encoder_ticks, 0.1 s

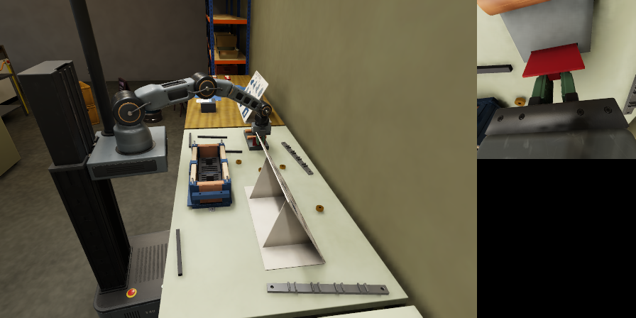R joints -13 74 48 4 57 -72, 662 147 64, 1 6 -100, 99 -13 0, 16. Torso joints 579. Base. Camera 238 -1019 682, 22 83 -51, 97 -24 2
1903,2886,2594,2089,2699,1229,16,579,0,0,2048

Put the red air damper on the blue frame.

1911,2829,2646,2089,2705,1257,0,579,0,0,2048
